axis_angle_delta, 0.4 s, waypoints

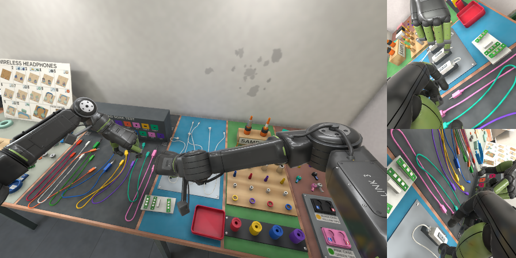R 456 76 83, 49 -9 -86, 19 98 0, 16, tips 14 25 124, 15 68 125, 6 44 74, -10 40 66, -22 39 59. L 511 234 95, 0 -4 -100, 20 98 -3, 33, tips 15 -14 109, 16 -80 109, 6 -44 75, -10 -40 66, -21 -39 60. Base. Camera 120 0 585, 74 -1 -67, -1 -100 0

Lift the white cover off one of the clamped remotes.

right position: 4.1 0.6 -3.0; rotation: 0.64 0.76 -0.07 0.7; thumb: 0.0 0.0 0.0; index: 0.0 0.0 0.0; middle: 0.0 0.0 0.0; ring: 0.0 0.0 -0.1; little: 0.0 0.0 -0.1
left position: 0.0 0.0 0.0; thumb: 0.0 0.0 0.0; index: 0.0 0.0 0.0; middle: 0.0 0.0 0.0; ring: -0.1 0.0 0.0; little: 0.0 0.0 0.0
base: 0.0 0.0 0.0
